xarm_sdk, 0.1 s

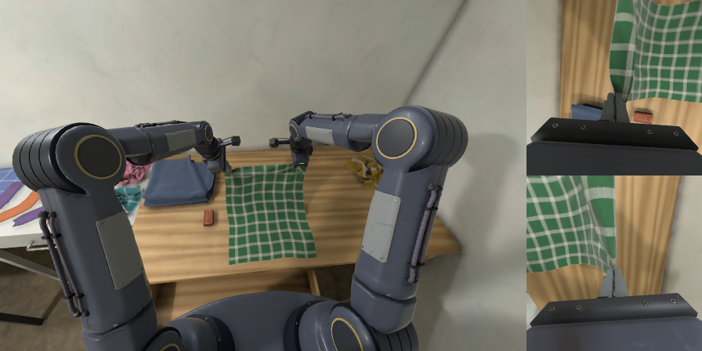R 598 -185 1026, 25 -5 -97, 97 0 25, 2. L 598 72 1027, 24 -26 -93, -97 0 -25, 2. Base. Head -6 49. Camera 68 -8 1596, 65 -6 -76, -10 -100 0
right.set_servo_cartesian([598.2, -185.2, 1025.8, 165.5, 3.0, 89.2])
right.set_gripper_position(17)
left.set_servo_cartesian([598.2, 71.7, 1026.8, -164.8, -14.7, -93.9])
left.set_gripper_position(19)
base.move(0.0, 0.0, 0.0)
head.move(-5.6, 48.8)

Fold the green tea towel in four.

right.set_servo_cartesian([599.6, -185.5, 1025.4, 165.1, 3.0, 89.1])
right.set_gripper_position(8)
left.set_servo_cartesian([600.5, 71.0, 1025.5, -164.7, -14.7, -93.9])
left.set_gripper_position(4)
